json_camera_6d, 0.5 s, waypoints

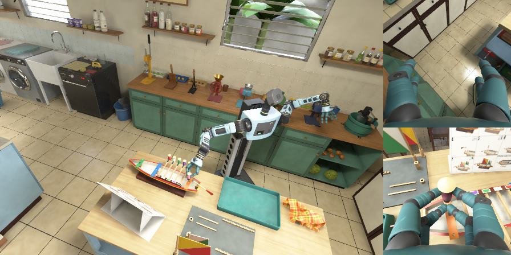R -11 341 1414, -47 87 -16, -84 -39 37, 15, tips 18 -16 130, 19 15 131, -19 5 130, -19 -5 130. L 1242 -65 1789, 26 96 8, -90 27 -34, 112, tips 19 66 131, 19 -66 131, -19 -66 131, -19 66 131. Base. Camera 1358, 8 -78 -62
{"right": {"position": [-0.011, 0.341, 1.414], "rotation": [-0.259, -0.305, -0.917, -0.844, -0.390, 0.368], "gripper": 0.015, "thumb": [0.018, -0.016, 0.130], "index": [0.019, 0.015, 0.131], "middle": [-0.019, 0.005, 0.130], "ring": [-0.019, -0.005, 0.130]}, "left": {"position": [1.242, -0.065, 1.789], "rotation": [0.346, -0.011, -0.938, -0.903, 0.269, -0.336], "gripper": 0.112, "thumb": [0.019, 0.066, 0.131], "index": [0.019, -0.066, 0.131], "middle": [-0.019, -0.066, 0.131], "ring": [-0.019, 0.066, 0.131]}, "base": [0.000, 0.000, 0.000]}

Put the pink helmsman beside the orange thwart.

{"right": {"position": [-0.007, 0.353, 1.458], "rotation": [-0.255, -0.296, -0.920, -0.843, -0.397, 0.362], "gripper": 0.001, "thumb": [0.018, -0.004, 0.126], "index": [0.019, -0.007, 0.120], "middle": [-0.019, -0.012, 0.120], "ring": [-0.019, 0.012, 0.119]}, "left": {"position": [1.242, -0.065, 1.790], "rotation": [0.346, -0.012, -0.938, -0.903, 0.269, -0.336], "gripper": 0.112, "thumb": [0.019, 0.066, 0.131], "index": [0.019, -0.066, 0.131], "middle": [-0.019, -0.066, 0.131], "ring": [-0.019, 0.066, 0.131]}, "base": [0.000, 0.000, 0.000]}
